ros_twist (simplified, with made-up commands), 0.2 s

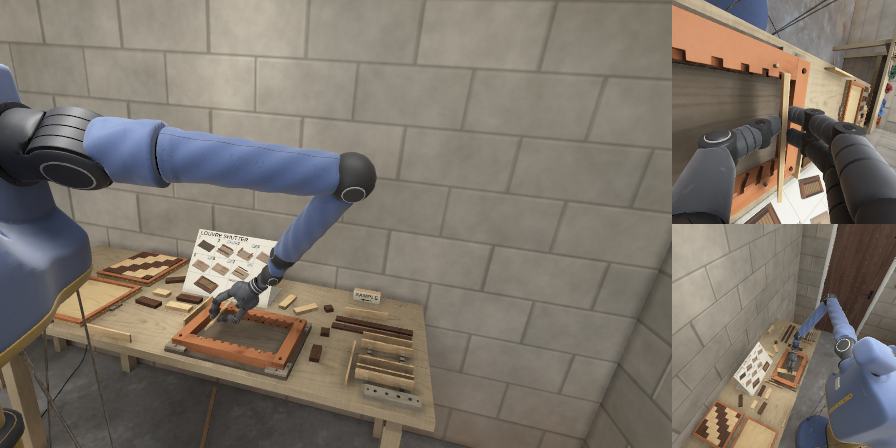R 390 -435 102, 14 71 -70, 21 67 72, 1, tips 0 -13 176, 15 11 178, -15 11 178. Base. Camera -637 -641 790, 94 -18 -29, -16 -98 9

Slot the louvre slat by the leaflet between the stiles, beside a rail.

twist: {linear: {x: -0.019, y: 0.021, z: -0.040}, angular: {x: 0.14, y: -0.02, z: -0.29}}
gripper: {position: 0.000}
thumb: {thumb_x: 0.000, thumb_y: 0.000, thumb_z: 0.000}
index: {index_x: 0.000, index_y: 0.000, index_z: 0.000}
middle: {middle_x: 0.000, middle_y: 0.000, middle_z: 0.000}
cmd_vel: {linear: {x: 0.000, y: 0.000}, angular: {z: 0.00}}
